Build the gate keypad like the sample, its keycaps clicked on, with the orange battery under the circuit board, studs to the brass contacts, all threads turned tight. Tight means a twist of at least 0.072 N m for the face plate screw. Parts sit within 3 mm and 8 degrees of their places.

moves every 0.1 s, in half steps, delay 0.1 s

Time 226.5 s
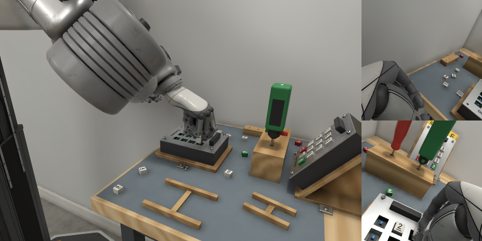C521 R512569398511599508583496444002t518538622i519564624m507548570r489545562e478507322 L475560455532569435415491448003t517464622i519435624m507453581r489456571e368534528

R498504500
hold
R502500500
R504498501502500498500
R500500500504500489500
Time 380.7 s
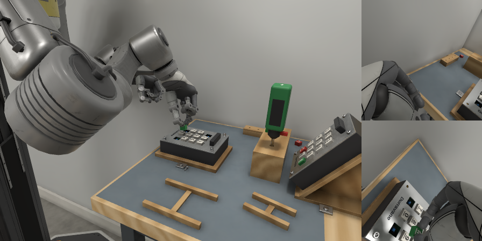C521 R499564407518589459557524578002t517537623i519563624m507548570r489546562e463522322 L475560455533569435415491448003t517464622i518435624m507453581r489456571e368535528

R490512500
hold
hold
hold
R498502500498506500500
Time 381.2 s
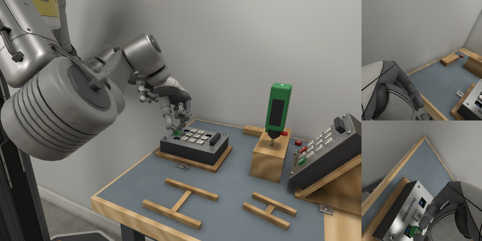C521 R497567407517589457558526577002t517537623i519563624m507548570r489546562e462523323 L475560455532569435415491448003t517464622i518435624m507453581r489456571e368535528

R498506500496510501500
R498506500497512503500
R498506500497512503500
R498506500496508501500t500506497i501495498
R498506498
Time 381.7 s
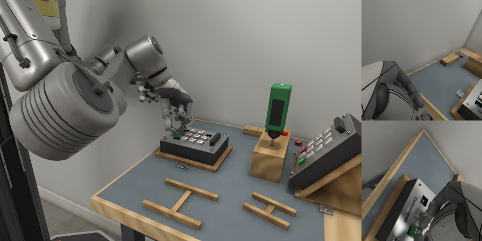C521 R497569407512588453565529570002t517537623i519563624m507548570r489546562e462525327 L475560455532569435415491448003t517464622i519435624m507453581r489456571e368535528

hold
R498502500t500506498
R498500502
R497500505502500500500
R497500503511500502500t500506498
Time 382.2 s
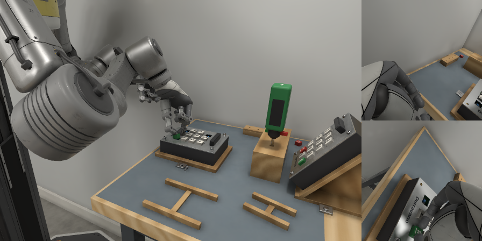C521 R497569407512587453565529570002t517537622i519563624m507548570r489546562e461525327 L475560455532569435415491448003t517464622i518435624m507453581r489456571e368535528

R499500496518500506500t500506498
R500500490522500507500t500506498i501496499
R500500490522500505500t500504498i501497499m500500501r501500501
R501500494513500503500t500504498i500497499m500500502r501500502
Rt500504499m500499503r500499503
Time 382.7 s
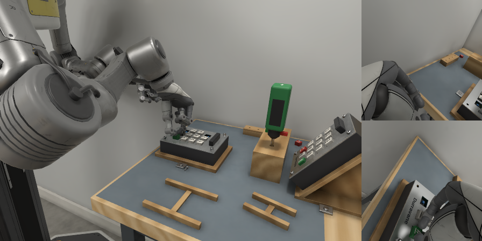C521 R497570407507594468564520574002t518538622i519564624m507548571r489546562e457524319 L475560455533569435415491448003t517464622i519435624m507453581r489456571e368535528

Rt500504499
hold
hold
hold
R498500498
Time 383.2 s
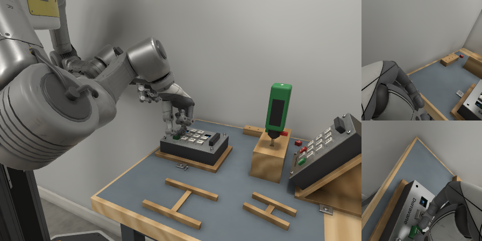C521 R497570407507595468564520574002t518538622i519564624m507547573r489545565e457524319 L475560455532569435415491448003t517464622i518435624m507453581r489456571e368535528

hold
R498502498
Rt500504499i501496499
Rt500504499
Rt500504499
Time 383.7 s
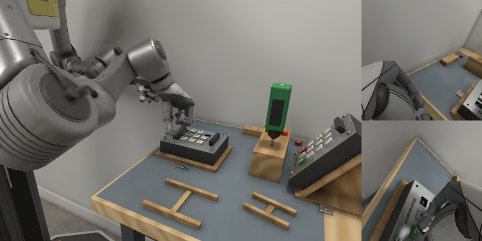C521 R497570407507595468564520574002t517537622i519563624m507547573r489545565e457524319 L475560455533569435415491448003t517464622i518435624m507453581r489456571e368535528

Rt500502499i500498499
Rt500500499i499500500
Rt500499500i500501500
Ri500502500
Rt500499500
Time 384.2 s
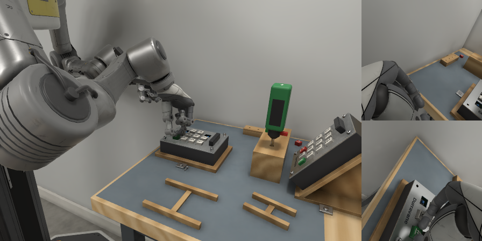C521 R497570407507595468564520574002t517537622i519563624m507547573r489545565e457524319 L475560455532569435415491448003t517464622i518435624m507453581r489456571e368535528

Rt500498500i500503501
Rt499496500i499506501
Ri499507501
Ri499508501
Ri499507501
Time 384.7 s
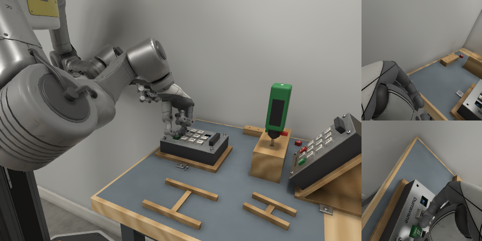C521 R497570407507595468564520574008t517533623i519566623m507547573r489545565e456524319 L475560455533569435415491448003t517464622i518435624m507453581r489456571e368535528

R500488500500498500500i499507502
R500470502
R505444503500492500500i499503501
R513418503502482500500i500499500m500500502r500500502e549456489
R530400508503472497500i500496499m500500505r500499504
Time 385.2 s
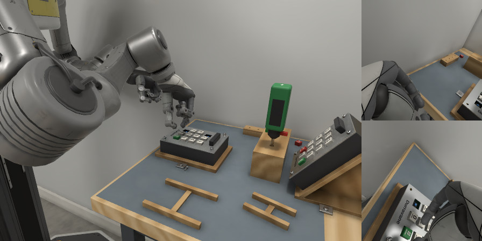C521 R498562407509595469560520578012t517532623i517573625m507547573r489545565e459522319 L475560455533569435415491448003t517464622i518435624m507453581r489456571e368535528

R550398512503464497500m500500505r500499505
R567402516504458499500m500500505r500499504
R578408520506454499500i500499500
R586418520508454498500r500500502
R593428520508456498500
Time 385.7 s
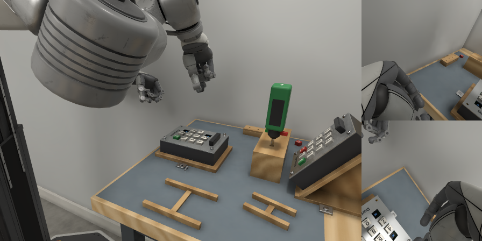C521 R515537412521595478528516595010t517532623i518569624m507547579r489543570e477502315 L475561455533569435415491448003t517464622i518435624m507453581r489456571e368535528

R597438522506460501500
R600450525506464501500
R587470522506472499500
R561496515504482499500
R532506507504492499500
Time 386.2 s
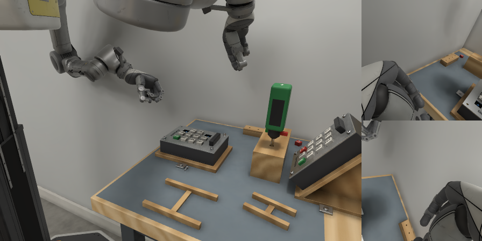C521 R540525418526596490496511599010t517532623i518569624m507547580r489543571e491484320 L475561455532569435415491448003t517464622i518435624m507453581r489456571e368535528

R511504502
hold
hold
R498498500
hold
hold
